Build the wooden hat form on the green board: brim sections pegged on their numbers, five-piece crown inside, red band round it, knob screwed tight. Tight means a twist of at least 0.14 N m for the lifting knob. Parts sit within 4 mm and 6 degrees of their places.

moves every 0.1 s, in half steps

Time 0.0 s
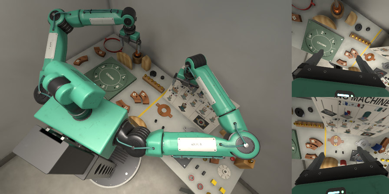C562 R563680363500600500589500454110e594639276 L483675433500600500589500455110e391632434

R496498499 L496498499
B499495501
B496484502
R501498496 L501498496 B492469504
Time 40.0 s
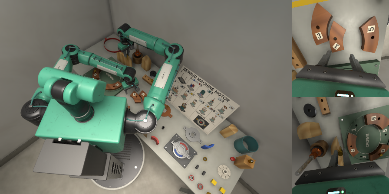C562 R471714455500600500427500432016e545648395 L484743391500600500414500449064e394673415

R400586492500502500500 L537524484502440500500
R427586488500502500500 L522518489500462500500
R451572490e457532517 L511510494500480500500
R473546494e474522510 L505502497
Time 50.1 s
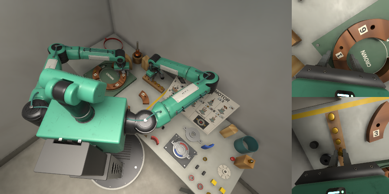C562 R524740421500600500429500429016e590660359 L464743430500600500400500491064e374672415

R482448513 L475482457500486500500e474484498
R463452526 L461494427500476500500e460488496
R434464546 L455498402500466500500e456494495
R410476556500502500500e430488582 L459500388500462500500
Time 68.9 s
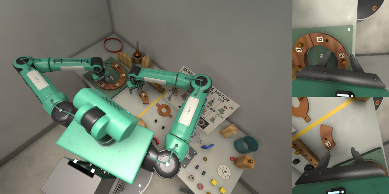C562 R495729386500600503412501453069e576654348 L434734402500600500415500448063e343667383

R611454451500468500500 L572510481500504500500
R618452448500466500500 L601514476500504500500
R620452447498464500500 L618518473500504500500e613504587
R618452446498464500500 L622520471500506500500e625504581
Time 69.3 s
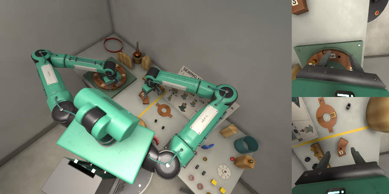C562 R520719375499600502427501432069e598649331 L455738397500600500413500450063e360668397

R618452446498464498500 L624520472502506500500e632508572
R618454446498464498500 L624518470502506498500e636516559
R618452446500464500500 L624516470500506498500e638514547
R618452446498466500500e562496378 L624518472e636516534
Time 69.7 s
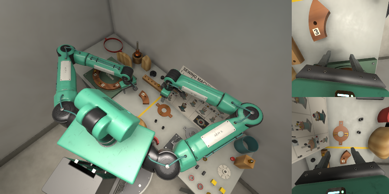C562 R545710364498600502447501415069e615647306 L482742391500600500411500454063e389670410

R620452447498466498500e552500379 L620518471500504498500e634518524
R618452448498466498500e544506381 L612518474500506498500e625518516
R616452448498464498500e535514382 L593516479
R616452450500464498500e524516388 L570510483500502498500
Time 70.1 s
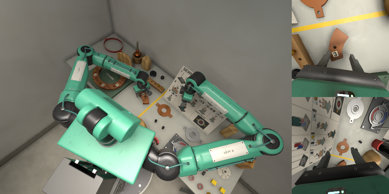C562 R571700352499600501471501404069e625648280 L504746386500600500410500457063e415673414

R616450450500466498500e517518393 L542504489500502498500
R616450450498466498500e512520403 L521502493
R616452450498464498500e504518415 L506502499
R616452450498464498500e500518423 L500500500
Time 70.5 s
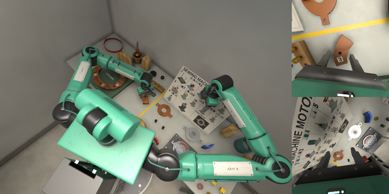C562 R596690341499600501497501400069e627652257 L509747385500600500409500458063e422674413

R618450450498466498500e499520433
R618452450498466498500e495514441
R618456450500466498500
R616460450500464498500
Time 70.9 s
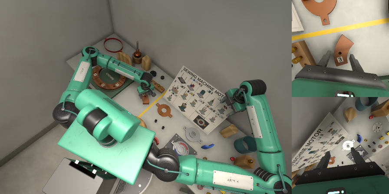C562 R621681330499600501522501403069e626656243 L509747385501600500409501458063e422674413

R615478452498464498500
R615500452498466498500
R606534456498470498500
R591568462500474498500
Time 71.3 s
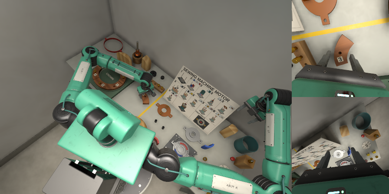C562 R644684320499600500545501411069e625661235 L509747385501600500409501458063e422674413

R567596472500480498500
R544614481498486498500
R522618491
R507612497500498498500
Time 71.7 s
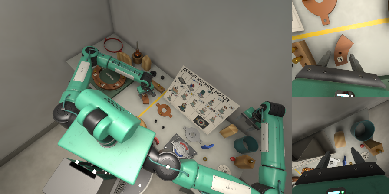C562 R653708316499600499553500415069e623666229 L509747385501600500409501458063e422674413

R500592500
R498570500
R498542500
R498522500
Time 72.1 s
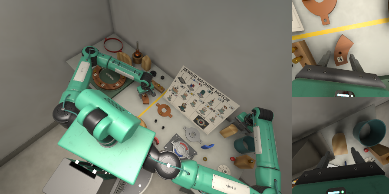C562 R653722316500600500553500415069e623668228 L509747385501600500409501458063e422674413

hold
hold
hold
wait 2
R494496499 L496500499
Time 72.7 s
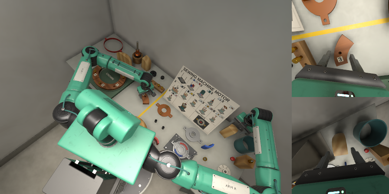C562 R653723316500600500553500415069e623668228 L509747385501600500409501458063e422674413

hold
hold
hold
L496510499
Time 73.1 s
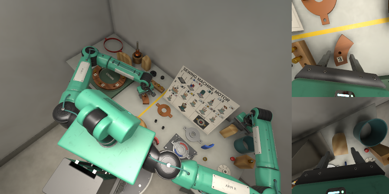C562 R653722316500600500553500415069e623668228 L509747385501600500409501458063e422674413

L494524497
L494530497
L496526499
L498516500
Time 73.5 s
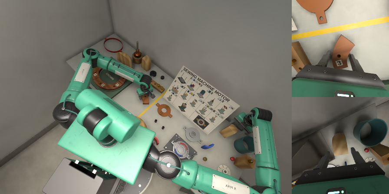C562 R653722316500600500553500415069e623668228 L508753385501600500409500458063e422678413

hold
hold
hold
L498498500502500500460
L498498500502500500460
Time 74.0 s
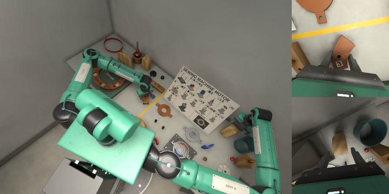C562 R653722316500600500553500415069e623668228 L508754385500600501409501458049e422678413

L498498498500500500460
L498498498500500500490
L498492500500500500490
L498484500500500500490
L489472506500498500500
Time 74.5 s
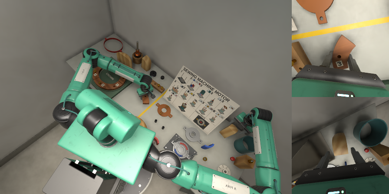C562 R653722316500600500553500415069e623668228 L509752385500600501409500457049e422677413

L475458516500490500500
L453446537500478500500
R496496499 L427444561500466500500e413464500
L408446578498458500500e391464495
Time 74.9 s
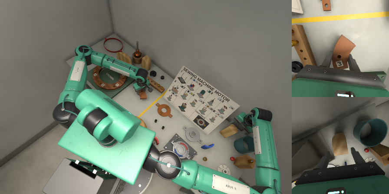C562 R653722316500600500553500415069e623668228 L499742393500600501417500444049e410671413

Re501496504 L399450585498452500500
L396460589500450500500
L396476589502450500500
L396492589500452500500
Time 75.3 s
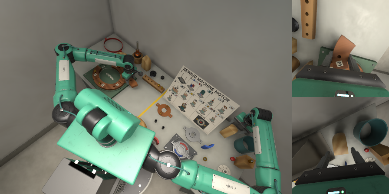C562 R652722316500600500553500415069e623667228 L478734412501600500442501418049e386667409

L396496589500452500500
L396498589500450500500
L398498589500450500500e436496467
L398500589500452500500e446496471
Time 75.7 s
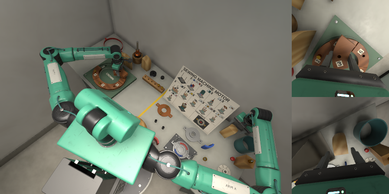C562 R652722316500600500553500415069e623667228 L456734431501600500475500403049e368667402

L399498587502452500500e456502475
L399498585502452500500e465502478
L401498585500452500500e471502481
L411508575500458500500e484504489
